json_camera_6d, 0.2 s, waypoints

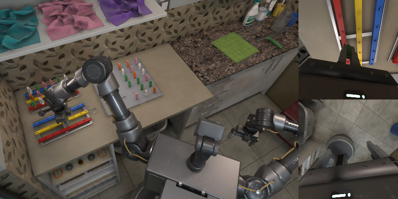R 510 231 1217, -6 58 81, 94 31 -16, 110. L -451 119 1173, -5 58 81, -17 -81 56, 11. Base. Camera 1977, 6 -58 -81
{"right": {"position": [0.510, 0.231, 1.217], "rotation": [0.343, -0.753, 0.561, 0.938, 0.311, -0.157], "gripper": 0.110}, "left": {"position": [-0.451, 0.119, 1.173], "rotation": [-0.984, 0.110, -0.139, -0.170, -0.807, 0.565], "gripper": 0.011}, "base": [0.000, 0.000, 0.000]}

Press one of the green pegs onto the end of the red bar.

{"right": {"position": [0.510, 0.231, 1.217], "rotation": [0.343, -0.753, 0.561, 0.938, 0.310, -0.157], "gripper": 0.110}, "left": {"position": [-0.497, 0.143, 1.150], "rotation": [-0.940, 0.248, -0.235, -0.338, -0.777, 0.532], "gripper": 0.000}, "base": [0.000, 0.000, 0.000]}
